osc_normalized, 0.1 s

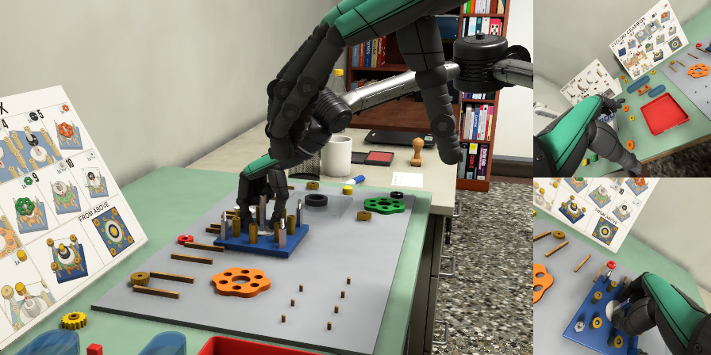R 622 -224 43, 1 13 -99, 99 -14 -1, 14, tips 15 25 124, 16 65 125, 6 43 69, -10 41 61, -21 40 55. L 423 292 307, 0 0 -100, -100 0 0, 96, tips 15 12 123, 21 -106 124, 4 -106 125, -13 -107 122, -28 -104 102. Base. Camera 401 732 408, 21 -94 -28, -98 -22 1

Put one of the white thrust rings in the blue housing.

[-0.002, -0.001, 0.099, 0.000, 0.000, 0.000, 0.66, 0.000, 0.000, 0.000, 0.000, 0.000, 0.000, 0.000, 0.000, 0.000, 0.000, 0.000, 0.006, 0.000, 0.000, 0.000, 0.000, 0.000, 0.000, 0.000, 0.000, 0.000, -1.00, 0.000, 0.000, 0.000, 0.000, 0.000, 0.000, 0.000, 0.000, 0.000, 0.000, 0.000, 0.000, 0.000, 0.000, 0.000, 0.000, 0.000, 0.000]
